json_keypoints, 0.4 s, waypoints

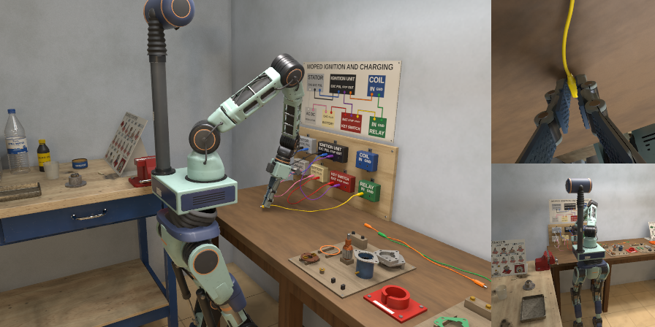R 343 70 37, -33 9 -94, -27 -96 0, 11. Base. Camera -521 -1186 599, 50 83 -25, 86 -52 0
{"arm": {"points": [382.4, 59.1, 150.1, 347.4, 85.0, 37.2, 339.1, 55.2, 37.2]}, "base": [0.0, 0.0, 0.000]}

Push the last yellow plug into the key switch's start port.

{"arm": {"points": [397.3, 40.7, 290.3, 366.3, 69.1, 177.4, 356.6, 51.4, 177.4]}, "base": [-0.1, 0.0, 0.000]}
